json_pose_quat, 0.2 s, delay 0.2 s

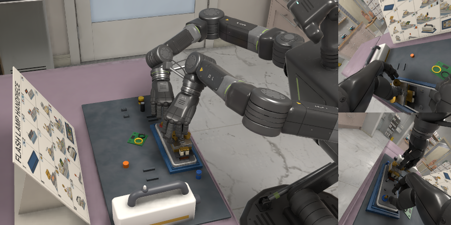R 523 -207 53, 5 26 -97, 21 94 26, 3, tips 15 34 124, 16 61 125, 6 44 74, -10 40 66, -21 39 60. L 546 -89 101, 1 -1 -100, -78 -62 0, 25, tips 15 -27 124, 23 -67 126, 6 -67 125, -10 -40 66, -22 -39 60. Camera 922 867 950, -28 -75 -60, -94 33 3
{"right": {"position": [0.523, -0.207, 0.053], "rotation": [0.013, 0.106, 0.986, 0.131], "gripper": 0.003, "thumb": [0.015, 0.034, 0.124], "index": [0.016, 0.061, 0.125], "middle": [0.006, 0.044, 0.074], "ring": [-0.010, 0.040, 0.066], "little": [-0.021, 0.039, 0.060]}, "left": {"position": [0.546, -0.089, 0.101], "rotation": [0.002, 0.901, -0.434, 0.004], "gripper": 0.025, "thumb": [0.015, -0.027, 0.124], "index": [0.023, -0.067, 0.126], "middle": [0.006, -0.067, 0.125], "ring": [-0.010, -0.040, 0.066], "little": [-0.022, -0.039, 0.060]}}

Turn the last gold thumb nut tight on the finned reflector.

{"right": {"position": [0.522, -0.207, 0.045], "rotation": [0.011, 0.106, 0.986, 0.130], "gripper": 0.018, "thumb": [0.013, 0.019, 0.126], "middle": [0.006, 0.044, 0.075]}, "left": {"position": [0.545, -0.088, 0.101], "rotation": [0.002, 0.902, -0.431, 0.000], "gripper": 0.022, "thumb": [0.015, -0.030, 0.124], "index": [0.023, -0.063, 0.126], "middle": [0.006, -0.064, 0.125], "little": [-0.021, -0.039, 0.060]}}
